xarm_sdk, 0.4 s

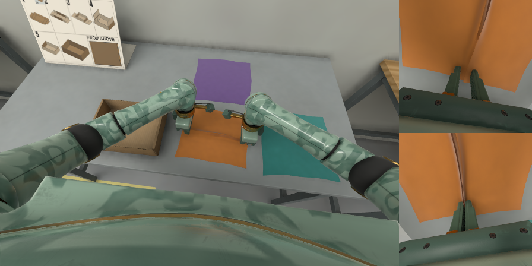R 410 -127 794, -1 0 -100, 100 -4 -1, 3. L 434 94 794, -2 -1 -100, -100 5 2, 21. Base. Head 7 63. Camera 112 8 1401, 45 5 -89, 12 -99 0
right.set_servo_cartesian([410.2, -127.5, 793.5, -179.4, 0.3, 87.7])
right.set_gripper_position(23)
left.set_servo_cartesian([433.9, 93.8, 794.0, 178.9, -0.5, -93.0])
left.set_gripper_position(163)
base.move(0.0, 0.0, 0.0)
head.move(6.9, 63.0)

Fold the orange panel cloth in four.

right.set_servo_cartesian([409.7, -127.5, 791.1, -179.2, 0.2, 87.7])
right.set_gripper_position(13)
left.set_servo_cartesian([429.7, 94.1, 790.8, 178.6, -0.5, -93.1])
left.set_gripper_position(90)
base.move(-0.1, -0.2, 0.0)
